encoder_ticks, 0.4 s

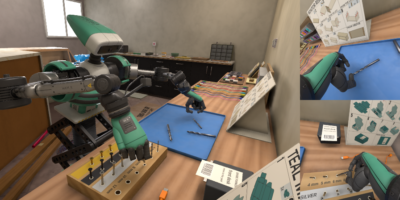R joints 121 66 -95 87 86 -74 58, 625 -352 107, -7 36 -93, 85 -47 -25, 0, tips 18 36 106, 20 52 108, 6 44 67, -10 41 59, -21 41 54. L joints 98 44 -77 99 48 -95 89, 630 197 42, 4 -5 -100, -79 -61 0, 13, tips 18 -27 106, 17 -67 108, 6 -43 74, -10 -40 66, -21 -39 59. Torso joints 134. Base. Camera 862 -737 426, -46 83 -32, 87 49 4
3427,2797,970,3039,3027,1203,2710,0,18,36,106,20,52,108,6,44,67,-10,41,59,-21,41,54,3165,2546,1167,3178,2597,967,3065,13,18,-27,106,17,-67,108,6,-43,74,-10,-40,66,-21,-39,59,134,0,0,2048

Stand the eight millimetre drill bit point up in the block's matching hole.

3421,2798,969,3040,3025,1210,2711,0,18,39,104,20,49,106,6,44,67,-10,41,59,-21,41,54,3165,2546,1167,3178,2596,967,3065,13,17,-27,107,17,-67,108,6,-44,74,-10,-40,65,-22,-40,59,134,0,0,2048
